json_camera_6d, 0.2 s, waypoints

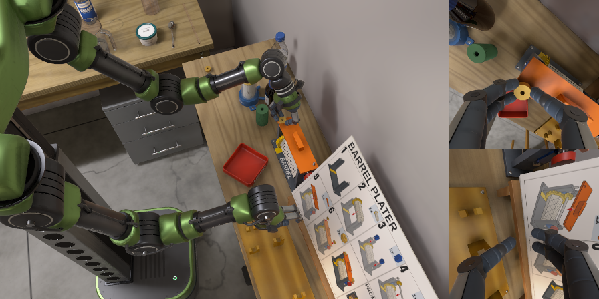R 202 215 1278, 67 19 72, 69 -52 -51, 23, tips 0 -21 145, 12 20 146, -12 19 147. L 197 -101 1395, 2 48 88, 73 59 -34, 17, tips 0 17 145, 12 -16 147, -12 -18 147. Base. Camera 1356, -7 -48 -87
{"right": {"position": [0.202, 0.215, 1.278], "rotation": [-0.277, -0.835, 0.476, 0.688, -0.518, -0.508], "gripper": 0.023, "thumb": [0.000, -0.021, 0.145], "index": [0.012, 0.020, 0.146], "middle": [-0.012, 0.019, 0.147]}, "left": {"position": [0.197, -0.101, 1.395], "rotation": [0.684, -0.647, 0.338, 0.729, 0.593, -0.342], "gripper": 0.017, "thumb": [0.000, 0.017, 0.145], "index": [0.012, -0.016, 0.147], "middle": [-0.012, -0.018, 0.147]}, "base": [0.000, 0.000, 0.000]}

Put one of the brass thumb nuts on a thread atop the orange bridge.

{"right": {"position": [0.202, 0.215, 1.278], "rotation": [-0.277, -0.835, 0.476, 0.688, -0.518, -0.508], "gripper": 0.023, "thumb": [0.000, -0.021, 0.146], "index": [0.012, 0.020, 0.147], "middle": [-0.012, 0.019, 0.147]}, "left": {"position": [0.197, -0.101, 1.396], "rotation": [0.690, -0.641, 0.335, 0.723, 0.599, -0.344], "gripper": 0.002, "thumb": [0.000, 0.008, 0.142], "index": [0.012, -0.009, 0.145], "middle": [-0.012, -0.009, 0.144]}, "base": [0.000, 0.000, 0.000]}
